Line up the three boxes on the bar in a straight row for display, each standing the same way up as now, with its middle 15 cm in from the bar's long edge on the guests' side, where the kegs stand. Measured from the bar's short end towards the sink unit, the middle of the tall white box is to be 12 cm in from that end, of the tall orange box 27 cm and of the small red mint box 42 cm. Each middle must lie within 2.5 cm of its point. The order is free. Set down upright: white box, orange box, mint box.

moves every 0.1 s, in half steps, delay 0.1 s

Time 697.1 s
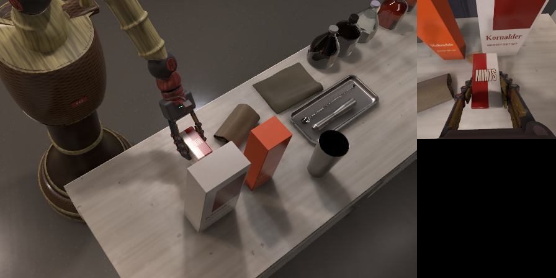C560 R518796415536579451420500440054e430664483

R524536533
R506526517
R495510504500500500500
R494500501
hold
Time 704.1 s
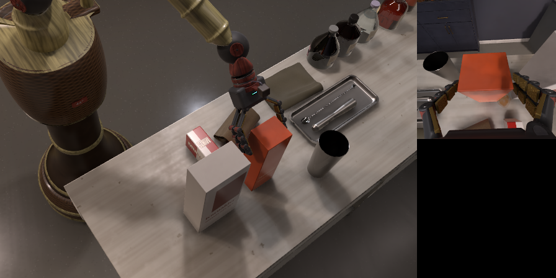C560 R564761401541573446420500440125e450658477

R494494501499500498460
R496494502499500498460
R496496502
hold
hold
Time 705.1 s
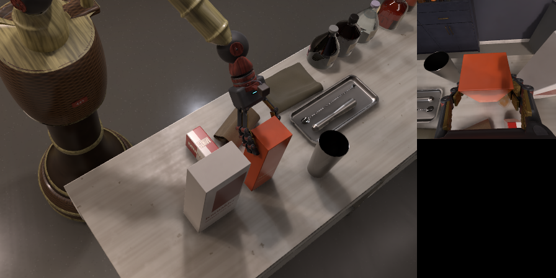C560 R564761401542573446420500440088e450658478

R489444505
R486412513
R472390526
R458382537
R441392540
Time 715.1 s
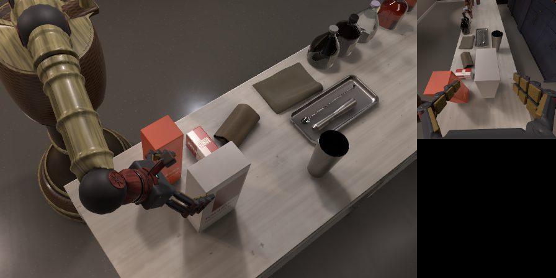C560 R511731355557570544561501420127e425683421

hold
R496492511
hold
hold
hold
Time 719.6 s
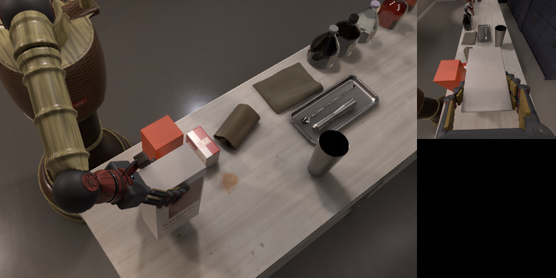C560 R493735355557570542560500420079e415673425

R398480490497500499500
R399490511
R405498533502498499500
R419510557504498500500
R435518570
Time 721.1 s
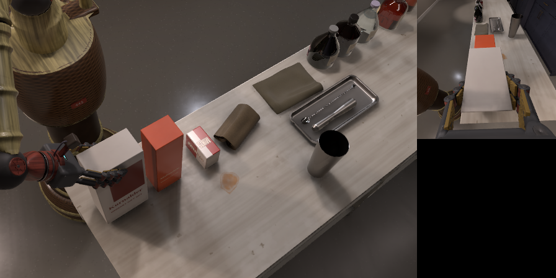C560 R460746371557570543560500420079e399659439

R499496503
R498502501
R499504503
R499504503
R500502504502500499500
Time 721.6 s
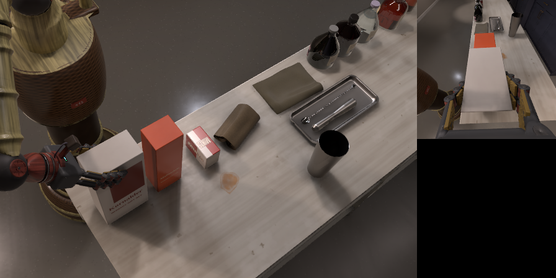C560 R460748371557570543560500420079e399660438

R498502505
R498504505
R500508504
R499492503
hold
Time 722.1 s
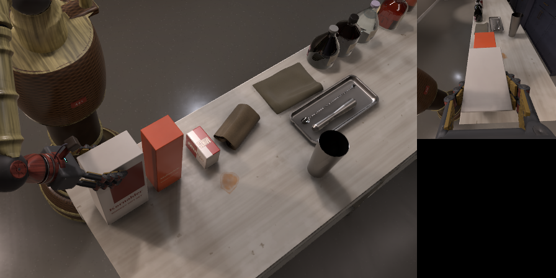C560 R460749371557570543560500420079e399661437

hold
hold
hold
hold
hold
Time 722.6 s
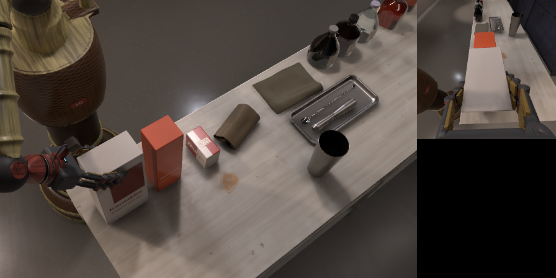C560 R460749371557570543560500420079e399660437

hold
hold
hold
R500496504500500500533
hold
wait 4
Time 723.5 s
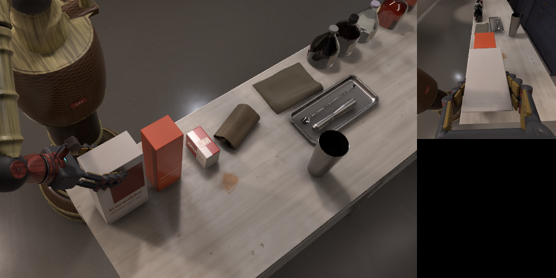C560 R460748371557570543560500420093e399660437

hold
hold
hold
hold
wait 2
R500496504
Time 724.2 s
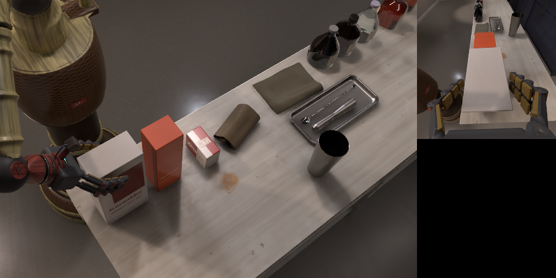C560 R460749371557570543560500420113e399661437

R497490503
R494478501
R487462495
R482448489
R472430482
R468418479
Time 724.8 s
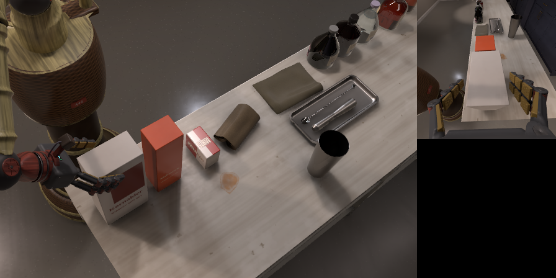C560 R457741369557570543560500420113e397659438

R468416479
R472426482
R480446490
R489464494
R496482502
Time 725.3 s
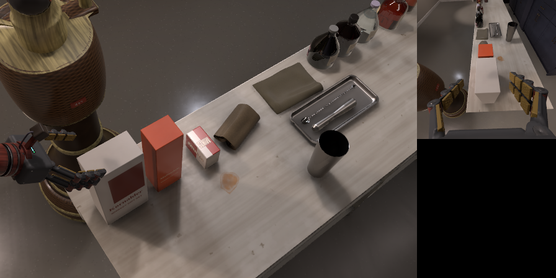C560 R450724363557570543560500420113e395657437

hold
hold
hold
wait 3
R502498504
hold
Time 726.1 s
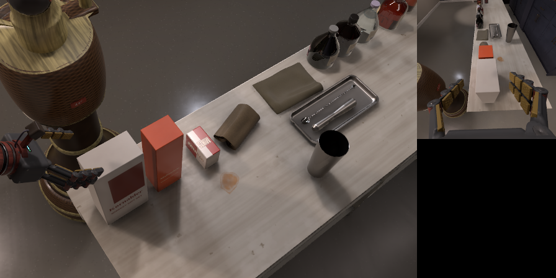C560 R449722363557570543560500420113e395657437

hold
hold
hold
hold
hold
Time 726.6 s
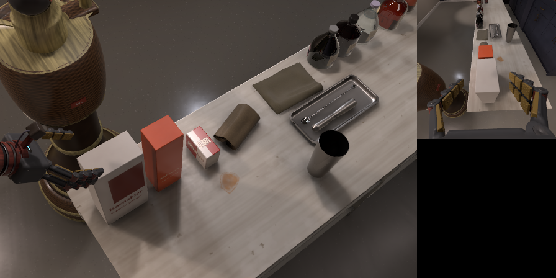C560 R450722363557570543560500420113e395657436

hold
hold
hold
hold
hold
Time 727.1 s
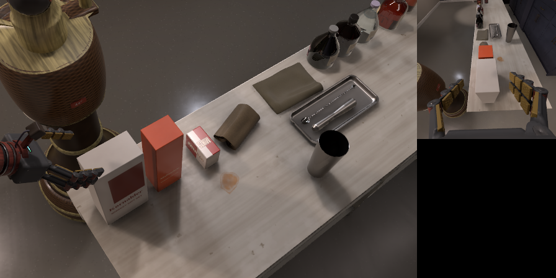C560 R450722363557570543560500420113e395657436

done
